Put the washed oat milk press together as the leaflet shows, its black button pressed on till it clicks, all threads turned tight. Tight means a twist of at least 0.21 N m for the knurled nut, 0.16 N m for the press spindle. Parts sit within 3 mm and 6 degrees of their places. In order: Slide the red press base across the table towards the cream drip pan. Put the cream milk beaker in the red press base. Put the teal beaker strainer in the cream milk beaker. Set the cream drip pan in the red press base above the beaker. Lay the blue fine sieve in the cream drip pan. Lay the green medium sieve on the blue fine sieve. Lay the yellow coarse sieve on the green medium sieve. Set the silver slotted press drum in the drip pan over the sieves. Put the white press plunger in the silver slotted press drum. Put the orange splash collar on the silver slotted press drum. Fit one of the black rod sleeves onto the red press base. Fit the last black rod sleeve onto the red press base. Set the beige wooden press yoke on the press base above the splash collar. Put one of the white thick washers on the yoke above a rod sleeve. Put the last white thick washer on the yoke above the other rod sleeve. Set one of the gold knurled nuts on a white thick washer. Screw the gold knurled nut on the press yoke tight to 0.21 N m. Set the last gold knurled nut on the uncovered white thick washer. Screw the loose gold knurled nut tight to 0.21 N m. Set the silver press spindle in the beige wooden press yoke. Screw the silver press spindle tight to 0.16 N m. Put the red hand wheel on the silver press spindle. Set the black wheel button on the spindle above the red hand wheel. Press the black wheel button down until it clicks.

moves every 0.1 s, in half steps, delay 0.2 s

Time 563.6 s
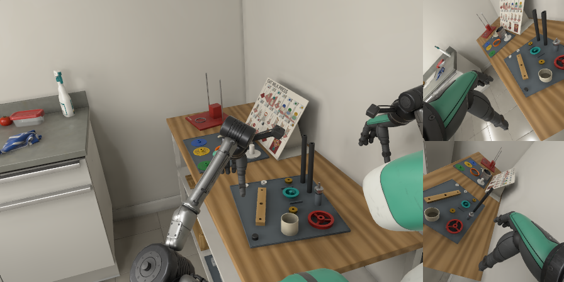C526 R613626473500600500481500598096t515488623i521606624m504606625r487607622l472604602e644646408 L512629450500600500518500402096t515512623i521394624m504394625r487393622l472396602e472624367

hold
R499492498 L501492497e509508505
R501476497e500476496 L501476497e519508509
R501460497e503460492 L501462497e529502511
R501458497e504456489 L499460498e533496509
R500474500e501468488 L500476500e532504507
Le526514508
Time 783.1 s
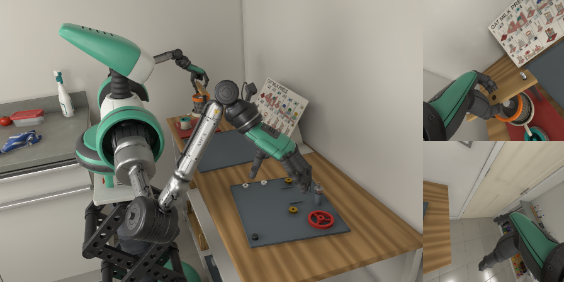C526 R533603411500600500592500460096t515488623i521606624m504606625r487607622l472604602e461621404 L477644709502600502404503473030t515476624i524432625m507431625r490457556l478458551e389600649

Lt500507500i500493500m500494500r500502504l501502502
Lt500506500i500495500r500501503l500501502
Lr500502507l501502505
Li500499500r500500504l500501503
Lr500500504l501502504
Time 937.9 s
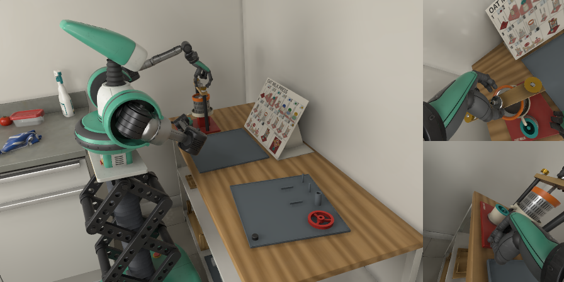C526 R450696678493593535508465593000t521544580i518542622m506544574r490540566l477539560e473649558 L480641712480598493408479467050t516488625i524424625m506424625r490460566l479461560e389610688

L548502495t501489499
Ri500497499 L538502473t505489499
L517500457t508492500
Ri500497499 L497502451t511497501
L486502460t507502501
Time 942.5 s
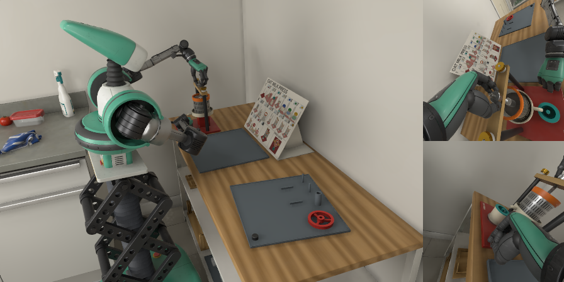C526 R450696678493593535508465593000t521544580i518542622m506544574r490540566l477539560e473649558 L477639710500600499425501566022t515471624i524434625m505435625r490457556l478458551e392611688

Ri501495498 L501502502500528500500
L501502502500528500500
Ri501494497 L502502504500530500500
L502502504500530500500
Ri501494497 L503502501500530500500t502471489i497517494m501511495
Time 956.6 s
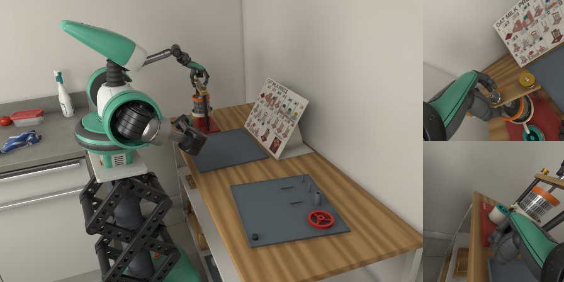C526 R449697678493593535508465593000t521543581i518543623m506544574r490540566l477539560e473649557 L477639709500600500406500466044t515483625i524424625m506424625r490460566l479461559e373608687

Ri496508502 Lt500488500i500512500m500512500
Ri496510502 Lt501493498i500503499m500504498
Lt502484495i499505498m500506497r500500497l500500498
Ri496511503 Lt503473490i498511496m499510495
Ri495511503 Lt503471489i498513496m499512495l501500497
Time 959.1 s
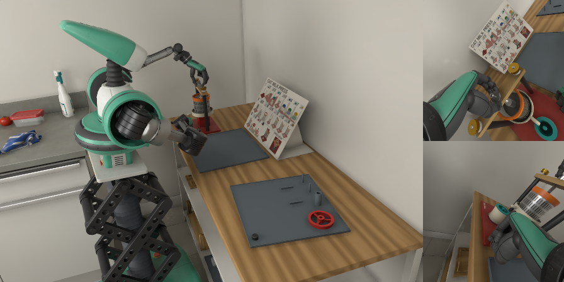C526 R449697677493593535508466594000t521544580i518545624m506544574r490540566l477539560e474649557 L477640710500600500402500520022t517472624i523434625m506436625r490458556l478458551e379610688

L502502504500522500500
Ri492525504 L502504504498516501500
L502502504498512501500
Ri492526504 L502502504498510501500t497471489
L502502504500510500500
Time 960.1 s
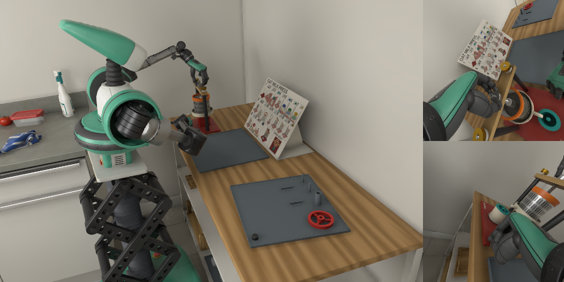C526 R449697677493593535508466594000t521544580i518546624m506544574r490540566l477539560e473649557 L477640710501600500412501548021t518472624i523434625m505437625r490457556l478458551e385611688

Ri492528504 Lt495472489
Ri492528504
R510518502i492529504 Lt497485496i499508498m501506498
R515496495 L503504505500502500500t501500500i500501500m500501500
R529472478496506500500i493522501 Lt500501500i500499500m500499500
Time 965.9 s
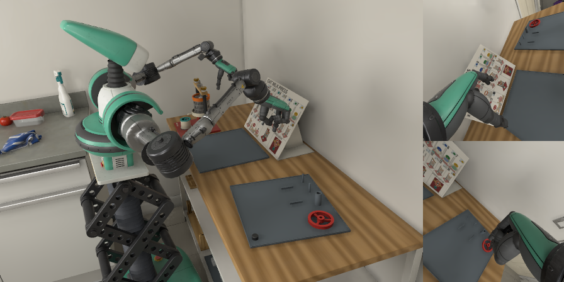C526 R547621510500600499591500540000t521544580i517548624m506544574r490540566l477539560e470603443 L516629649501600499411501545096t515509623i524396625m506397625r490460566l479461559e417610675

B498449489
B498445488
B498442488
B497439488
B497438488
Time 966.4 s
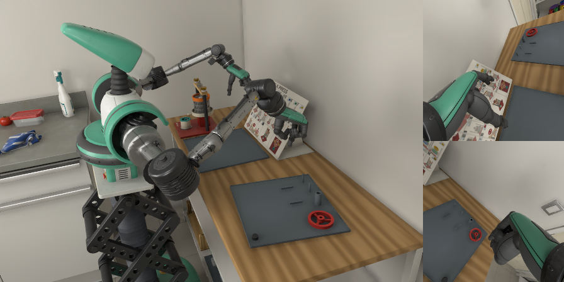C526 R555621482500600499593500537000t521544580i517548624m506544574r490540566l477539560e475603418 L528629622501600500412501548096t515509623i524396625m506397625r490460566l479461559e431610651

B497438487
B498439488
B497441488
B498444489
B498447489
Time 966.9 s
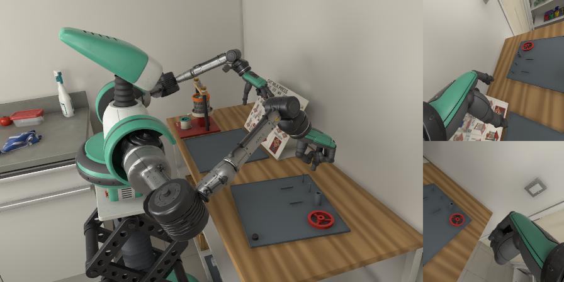C526 R563621445500600499594500533000t521544580i517548624m506544574r490540566l477539560e481603385 L543629587500600500415501552096t515509623i524396625m506397625r490460566l479461559e447610620

B498451490
B498456491
B498462492
B499469493
B499476495
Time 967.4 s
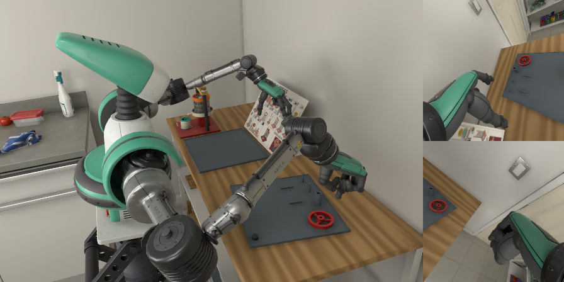C526 R569621414500600499596500529000t521544580i517548624m506544574r490540566l477539560e484603358 L554629556500600500417500555096t515509623i524396625m506397625r490460566l479461559e459610594

B500483497
B500490498
hold
hold
hold
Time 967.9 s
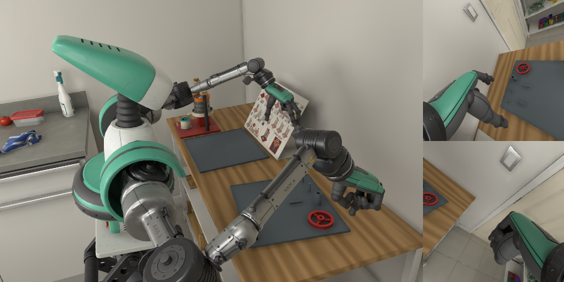C526 R571621400500600499596500528000t521544580i517548624m506544574r490540566l477539560e485603345 L558629543500600500417500557096t515509623i524396625m506397625r490460566l479461559e464610582

hold
hold
hold
hold
hold
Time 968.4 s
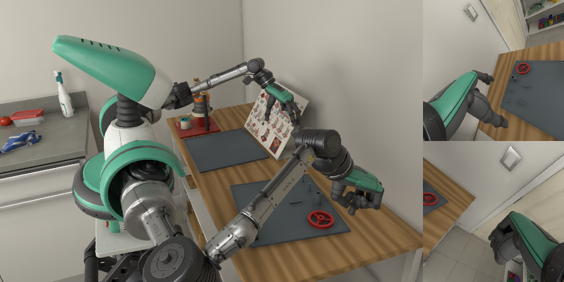C526 R571621401500600499596500528000t521544580i517548624m506544574r490540566l477539560e485603345 L558629544500600500418501557096t515509623i524396625m506397625r490460566l479461559e464610582

L506508484
L515520465
L525540440
L533556428
L535568422
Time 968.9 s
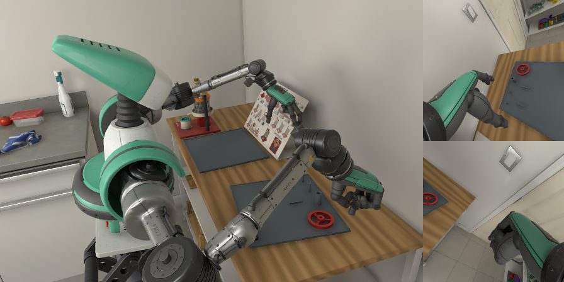C526 R571621401500600499596500528000t521544580i517548624m506544574r490540566l477539560e485603345 L559631540500600499418501557096t515509623i524396625m506397625r490460566l479461559e466611581

L535568422
L533570423
L533570423e539520460
L533570423
L535568422500498500500
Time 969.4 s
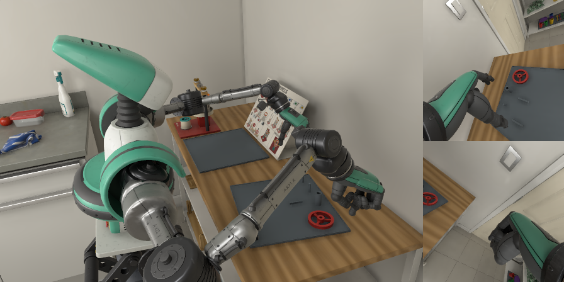C526 R571621401500600499596500528000t521544580i517548624m506544574r490540566l477539560e485603345 L568647521500600500418500557096t515509623i524396625m506397625r490460566l479461559e475617573

L533570423
L534570425
L534572425
L531574428
L523578441
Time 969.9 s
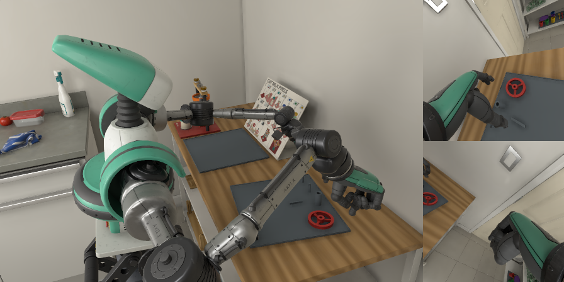C526 R571621401500600499596500528000t521544580i517548624m506544574r490540566l477539560e485603345 L577666501499600500417500556096t515509623i524396625m506397625r490460566l479461559e486623559

L517578455e515524451
L508564474
L504544489
L499524498
hold
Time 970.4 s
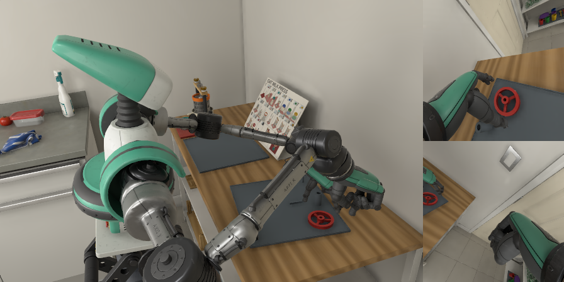C526 R571621401500600499596500528000t521544580i517548624m506544574r490540566l477539560e485603345 L582684487500600500417500556096t515509623i524396625m506397625r490460566l479461559e491629545

hold
hold
L501516502503500501500
L500534500
L498544501
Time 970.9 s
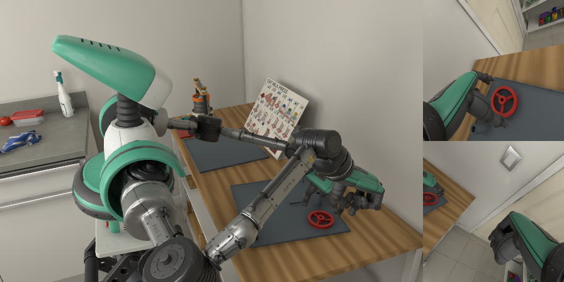C526 R571621401500600499596500528000t521544580i517548624m506544574r490540566l477539560e485603345 L582688487500600500417501556096t515509623i524396625m506397625r490460566l479461559e491631545

L497540499
L498530501
L500520500
hold
hold
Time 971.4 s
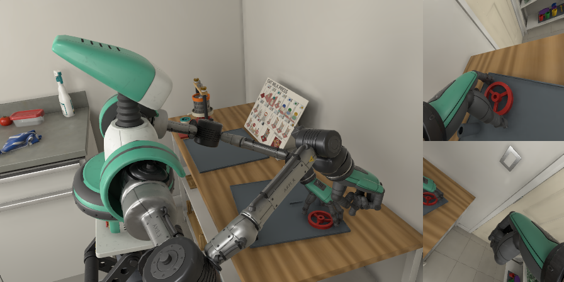C526 R571621401500600499596500528000t521544580i517548624m506544574r490540566l477539560e485603345 L582697487500600501417499556096t515509623i524396625m506397625r490460566l479461559e490635542

Lm500499500
hold
Lt500494501i500504501m500502500
Lt500488501i500510500m500508500
Lt500486501i500513500m500512500
Lt499495500i500510499m500512500
Lt500498500i500499500m501500500
Lt500491501i499501501m500499500r500500499l500500499
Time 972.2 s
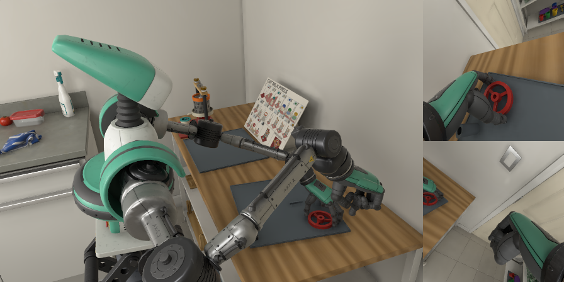C526 R571621401500600499596500528000t521544580i517548624m506544574r490540566l477539560e485603345 L582698487500600500417500556082t515500624i524405625m506403625r490460566l479461559e490635541

Lt501483501i499503501m500500501r500500497l500500497
Lt501484501i499507501m500503500l501500497
Lt501484500i499511501m500507500r500500497
Lt501485500r500500497l501499497
hold
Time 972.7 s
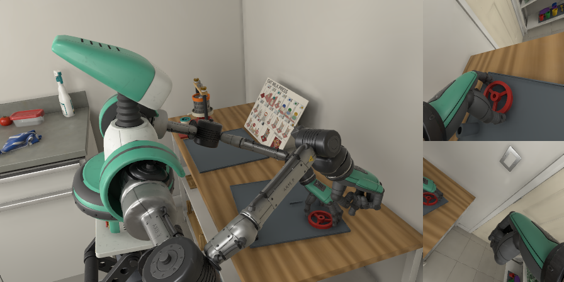C526 R571621401500600499596500528000t521544580i517548624m506544574r490540566l477539560e485603345 L582698487500600500417500556080t515498625i524403625m506404625r490460563l479461557e490635541

Lr500500497
Lr500500497l500500498
hold
hold
Li500510501r499499498l500499499
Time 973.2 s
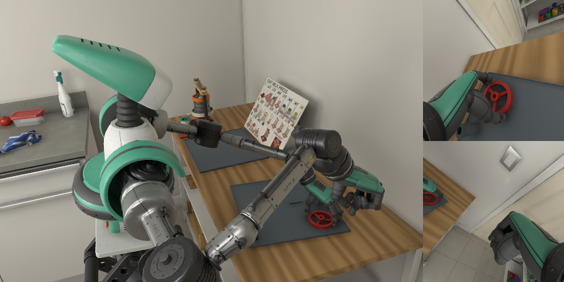C526 R571621401500600499596500528000t521544580i517548624m506544574r490540566l477539560e485603345 L582698487500600501417500556079t515498624i523404625m506404625r491460559l479460553e490635541

hold
L500498500
L498492501r500499499l500499499
L493472510500498500500
L484450523500496500500
L469436547500492500500r500498499
L452434568500488500500e463474592
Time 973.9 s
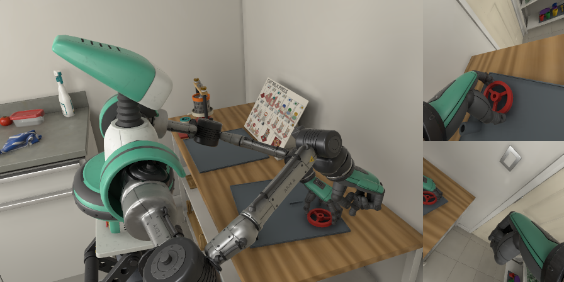C526 R571621401500600499596500528000t521544580i517548624m506544574r490540566l477539560e485603345 L581694488500600501417500556079t515498624i524404625m506404625r490458556l478459551e490634543

L444436583500484500500e451472600
L440442585500484500500e443474592
L439448588499486503500e437478584
L440448589499486503500e433476575
L439452592501486502500e428476568
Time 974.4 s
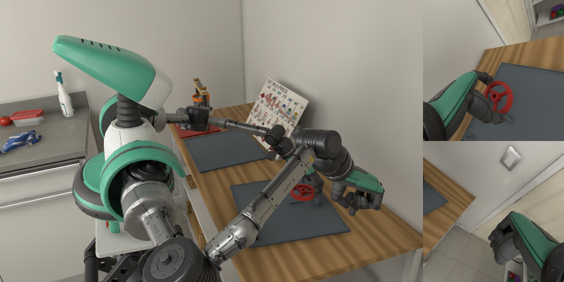C526 R571621401500600499596500528000t521544580i517548624m506544574r490540566l477539560e485603345 L568679506501600501411500546079t515498624i524404625m506404625r490457556l478458551e479629565

L439454592501484502500e426474563
L439456592501484502500e422474556
L440456594499486503500e420472550
L442456595498486501500e416470543
L441462597501486502500e416472537
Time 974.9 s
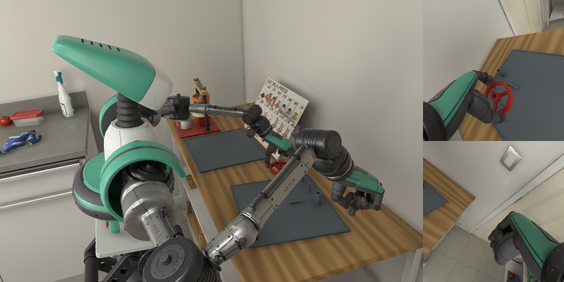C526 R571621401500600499596500528000t521544580i517548624m506544574r490540566l477539560e485603345 L553667529500600501406500533079t515498624i524404625m506404625r490457556l478458551e461622582

L443460597501486502500e417470530
L444462598501486502500e414472524
L447462599500484500500e420468517
L449464600498484501500
L452466601498486501500
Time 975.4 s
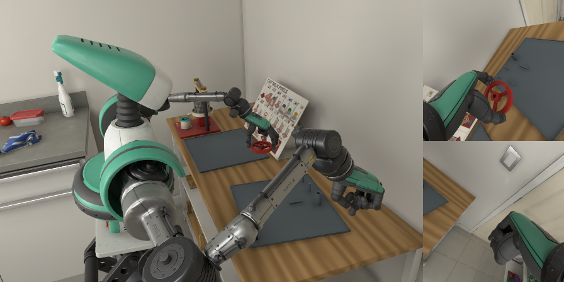C526 R571621401500600499596500528000t521544580i517548624m506544574r490540566l477539560e485603345 L539657554500600501402500521079t515498624i524404625m506404625r490457556l478458551e439615591

L452466601501486502500
L453468603501486502500
L454468605500486500500t502485500i499510501
L456468604500484500500
L456468604500484500500
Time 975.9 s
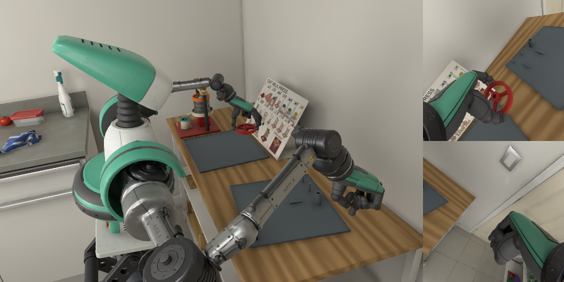C526 R571621401500600499596500528000t521544580i517548624m506544574r490540566l477539560e485603345 L526648581500600500400500508079t515498624i524404625m506404625r490457556l478458551e420608593

L456468604500486500500
L456468604500486500500
L457468603501484502500
L457468603501484502500
L456466604500486500500
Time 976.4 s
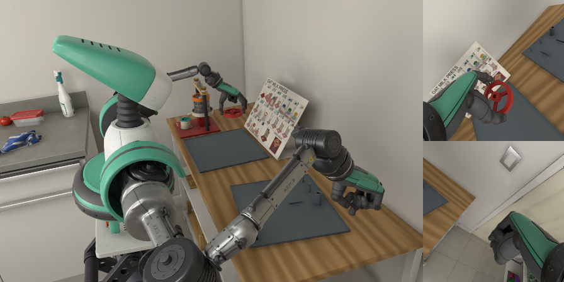C526 R571621401500600499596500528000t521544580i517548624m506544574r490540566l477539560e485603345 L515641608500600500400500494079t516499624i524404625m506405625r490457556l478458551e410604591

L455466602500486500500
L455466602500486500500
L456468600500484500500
L454466601502484499500
L456464600503486501500
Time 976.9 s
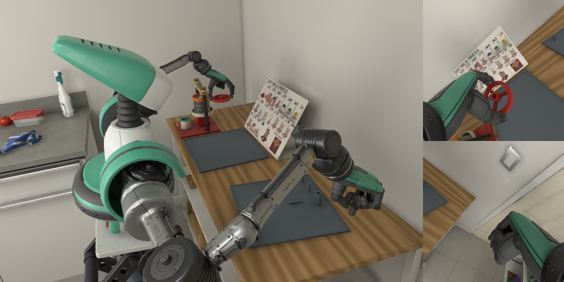C526 R571621401500600499596500528000t521544580i517548624m506544574r490540566l477539560e485603345 L504632635500600499402500481079t516499624i524404625m506405625r490457556l478458551e410604591

L456466600503486501500
L459470592500486500500t500485500e556496507
L467476572500490500500e553490504
L478482548e545488501
L489492525e527492501
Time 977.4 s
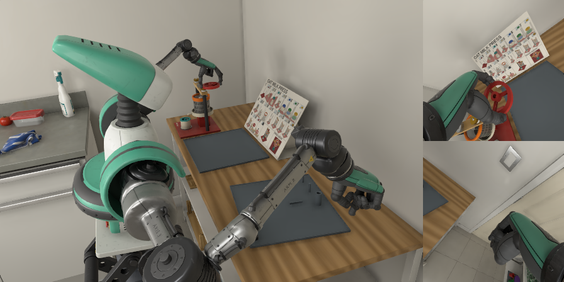C526 R571621401500600499596500528000t521544580i517548624m506544574r490540566l477539560e485603345 L492623660500600499405500468079t516499624i524404625m506405625r490457556l478458551e420604592

hold
L501498502501498502500
hold
hold
hold
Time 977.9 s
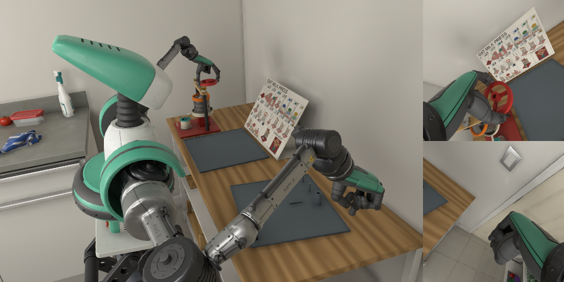C526 R571621401500600499596500528000t521544580i517548624m506544574r490540566l477539560e485603345 L490622665499600499406499467079t516499624i524404625m506405625r490457556l478458551e426602593

B500505500
L499498498 B499515499
B498527499
B498536499
B498544499
B497550498
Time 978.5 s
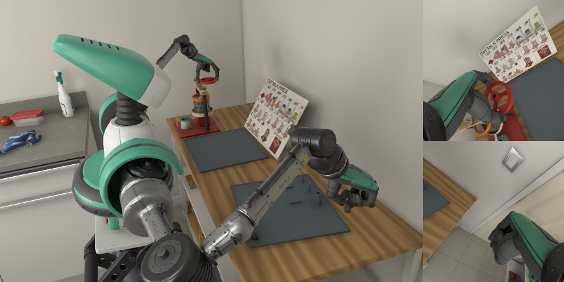C526 R569622406500600499596500528000t521544580i517548624m506544574r490540566l477539560e483603350 L489621670499600500406499467079t516499624i524404625m506405625r490457556l478458551e425602598

Lt499485500 B497553497
B497552497
B497550498
B497546499
B498540499
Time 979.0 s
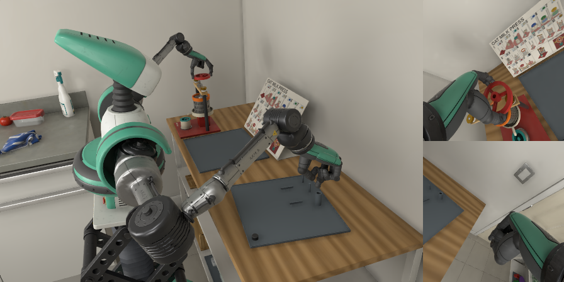C526 R559621431500600499596500527000t521544580i517548624m506544574r490540566l477539560e474603374 L481622695499600500405499468079t515499624i524405625m506405625r490457556l478458551e417602621

B498530499
Lt502485501i500510501 B499520499
B499509499
hold
hold
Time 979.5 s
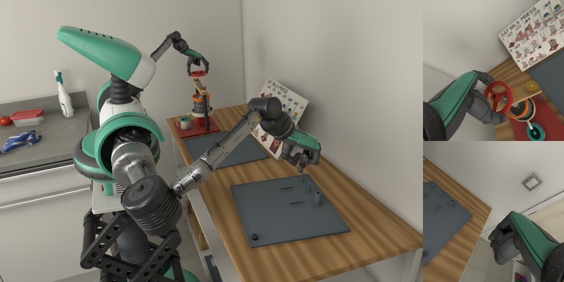C526 R553621447500600498596500526000t521544580i517548624m506544574r490540566l477539560e467603391 L476623711500600499405499468079t515499624i524405625m506405625r490457556l478458551e411602639

L501496497502500499500
hold
hold
hold
hold
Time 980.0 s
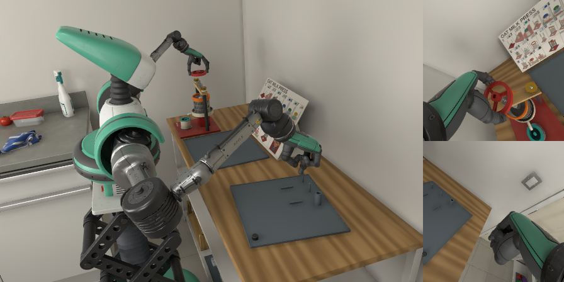C526 R553621445500600499596500526000t521544580i517548624m506544574r490540566l477539560e467603391 L477622710500600500405500468079t515499624i524405625m506405625r490457556l478458551e411602639

hold
L499500498
L501506502
L499510503
L501510502
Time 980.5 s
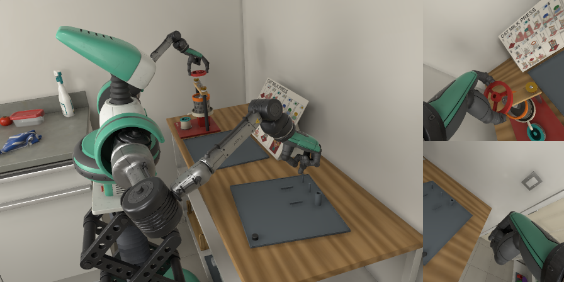C526 R553621445500600499596500526000t521544580i517548624m506544574r490540566l477539560e467603391 L477622710500600500405500468079t515499624i524405625m506405625r490457556l478458551e411602639

L500510500501498502500
L502510499
L500510500
L501510502
L500512500498500501500
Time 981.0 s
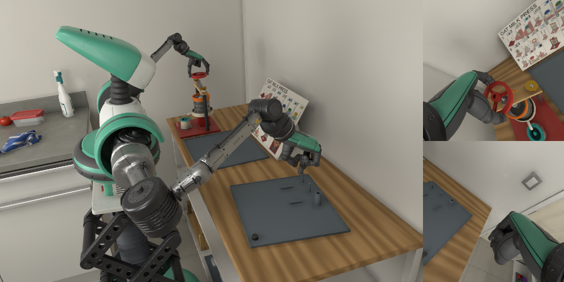C526 R553621445500600499596500526000t521544580i517548624m506544574r490540566l477539560e467603391 L477625711499600500405499468079t515499624i524405625m506405625r490457556l478458551e410603639

L500512500
L500510500
L500510500
L500510500
L500510500t502484500i499510501m499506500
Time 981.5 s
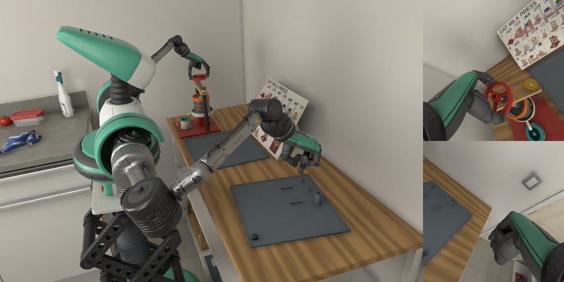C526 R553621445500600499596500526000t521544580i517548624m506544574r490540566l477539560e467603391 L477628711498600500405498468079t515499624i524405625m506405625r490457556l478458551e410604639

L498510501
L498510501
L500510500
L499510498
L499510498
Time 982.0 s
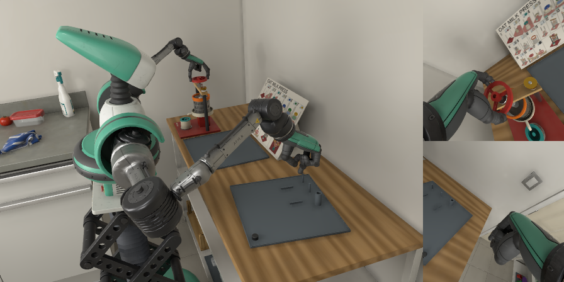C526 R553621445500600499596500526000t521544580i517548624m506544574r490540566l477539560e467603391 L477631711498600500405498468079t516499624i524405625m506405625r490457556l478458551e409604639

L500508500
L500510500
L498512501
L498512501
L498510501t499485501
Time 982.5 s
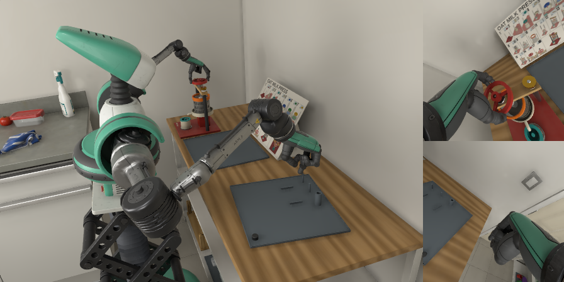C526 R553621445500600499596500526000t521544580i517548624m506544574r490540566l477539560e467603391 L477634711498600499405498468079t517499624i524405625m506405625r490457556l478458551e408605639

L498508501
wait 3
Lt499491500i500506501m500503500
Lt500499500i500501500m500501500
Lt500501500i500499500m500499500
Lt500502500i500499500m500498500
Lt500502500i500498500m500498500
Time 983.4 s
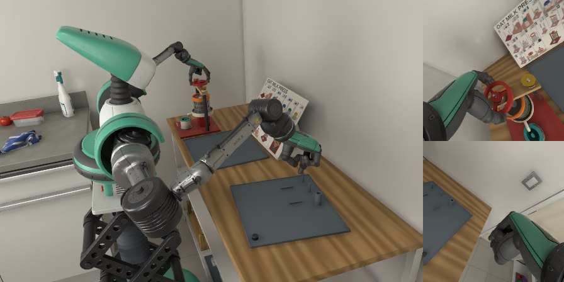C526 R553621445500600499596500526000t521544580i517548624m506544574r490540566l477539560e467603391 L477636711499600499405498468080t517499625i524404625m506404625r490457556l478458551e407606639

L500500500t500503500i500498500m500497500
Lt499508500i500493500m500493500r500501502l500501502
Li500495500m500495500r500502506l500502505
Lr500502504l500501504
Lt499502500m500499500r500503504
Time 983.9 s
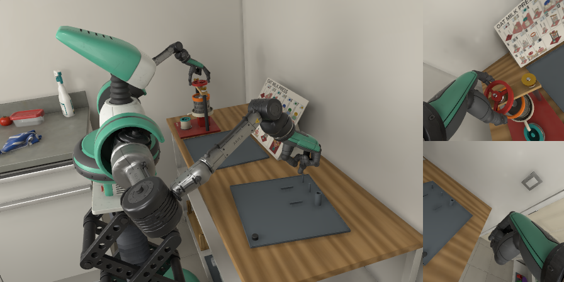C526 R553621446500600499596500526000t521544580i517548624m506544574r490540566l477539560e467603391 L476636711499600499405498468090t517504624i524399625m506400625r490457556l478459551e407606639

Lr500502504l500500502
hold
hold
Lr500499503l501501503
L500496500
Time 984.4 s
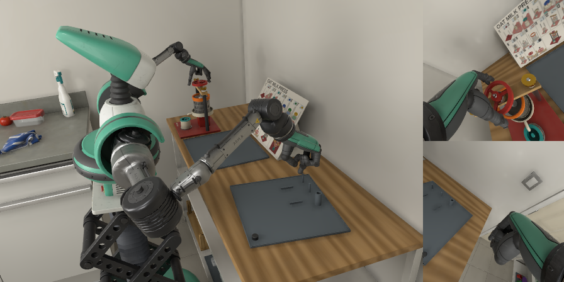C526 R553621445500600499596500526000t521544580i517548624m506544574r490540566l477539560e467603391 L477636711499600499405498468096t515510624i524396625m506397625r490461563l478460556e407606639

L500486500
L500478500
L499474498
L499478498
L500488500
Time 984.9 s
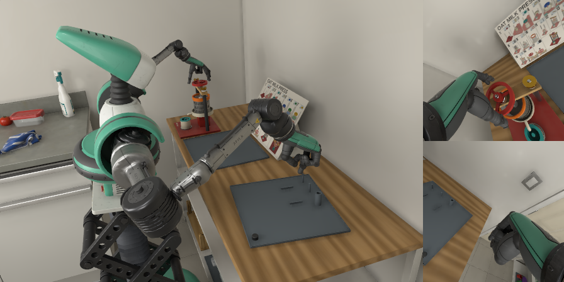C526 R553621445500600499596500526000t521544580i517548624m506544574r490540566l477539560e467603391 L477633711499600500405499468096t515510624i524396625m506397625r490460566l479461559e407605639

L500496500
hold
hold
L509484481500502500500t500493500i499506500m500505500
L517472457500504500500t500488500i499511500m500511500
L531474428502508499500t500487500i500512500m500512500
